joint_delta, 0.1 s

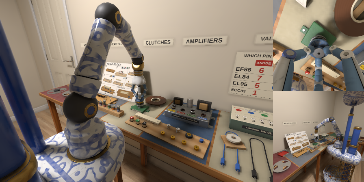R joints 0 26 10 105 -6 50 98, 505 64 873, 0 0 -100, 10 -100 0, 21, tips 0 -18 146, 16 12 146, -15 9 145. Torso joints 458. Base. Camera -157 -395 1220, 76 55 -35, 57 -82 -4

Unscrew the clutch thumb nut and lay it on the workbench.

R510503514496492503438486t500518491i484475485m524497487 B500500500
